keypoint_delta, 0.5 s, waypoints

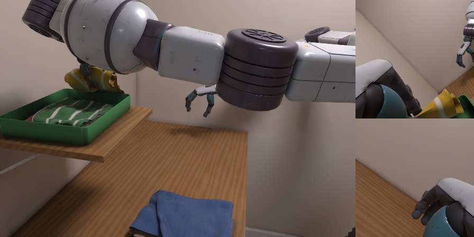R 122 493 1524, -26 97 5, -95 -26 16, 70, tips 21 13 153, 30 103 154, 6 103 154. L -250 166 887, -9 88 46, -17 45 -88, 0, tips 21 -44 154, 30 -64 155, 6 -63 156. Base. Camera 669, 1 33 94, 100 -4 0

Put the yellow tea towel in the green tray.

R500500500504501500496499501t500501500i500500500m500500500 L443546433479495503479495503t502478492i499514494m501508496 B500500500
